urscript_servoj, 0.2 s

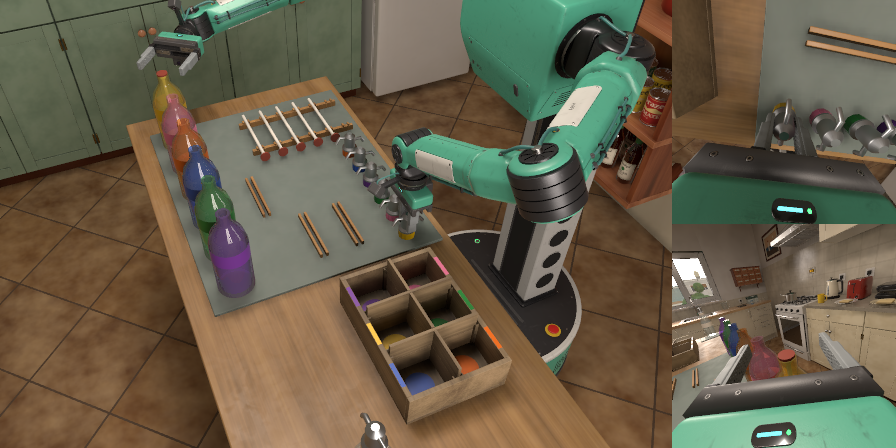R joints 66 53 -73 55 -2 51 -103, 809 -418 235, 64 77 0, 77 -64 0, 100. L joints 96 36 -121 123 -103 64 88, 433 137 47, 0 0 -100, -3 -100 0, 27. Torso joints 700. Base. Camera 979 984 1055, -28 -64 -71, -91 42 -2
servoj([1.1592, 0.9259, -1.2664, 0.9523, -0.0428, 0.8850, -1.7904]) # right
rq_move(24) # right
servoj([1.6687, 0.6230, -2.1203, 2.1545, -1.7944, 1.1133, 1.5277]) # left
rq_move(193) # left
set_torso([0.700])
set_base([0.000, 0.000, 0.0000])

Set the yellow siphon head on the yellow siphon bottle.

servoj([1.1452, 0.9185, -1.2607, 0.9418, -0.0394, 0.8903, -1.8045]) # right
servoj([1.7020, 0.6268, -2.1175, 2.1682, -1.7611, 1.1163, 1.5221]) # left
rq_move(254) # left
set_base([0.000, 0.000, 0.0001])
